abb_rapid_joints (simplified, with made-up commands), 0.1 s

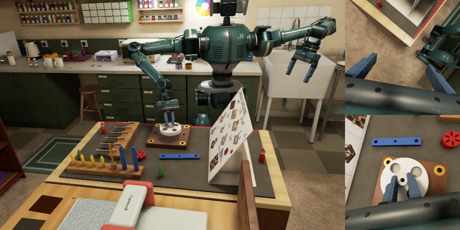R joints 91 84 -123 122 -138 37 51, 426 -348 111, 57 10 -82, 19 -98 1, 21. L joints 135 70 -123 114 -62 78 -36, 401 273 329, 7 -30 -95, -97 -25 0, 110. Torso joints 453. Base. Camera 1512 -319 734, -88 -1 -47, 1 100 -5
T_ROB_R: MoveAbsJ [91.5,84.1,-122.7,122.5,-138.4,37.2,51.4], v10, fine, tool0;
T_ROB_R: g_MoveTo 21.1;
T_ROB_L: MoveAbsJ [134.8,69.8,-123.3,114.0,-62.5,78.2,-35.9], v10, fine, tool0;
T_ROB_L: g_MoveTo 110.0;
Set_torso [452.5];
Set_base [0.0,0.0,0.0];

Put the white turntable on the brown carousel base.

T_ROB_R: MoveAbsJ [89.2,88.4,-123.5,124.9,-141.8,35.5,51.1], v200, fine, tool0;
T_ROB_R: g_MoveTo 0.4;
T_ROB_L: MoveAbsJ [134.8,69.7,-123.3,113.9,-62.5,78.2,-35.9], v10, fine, tool0;
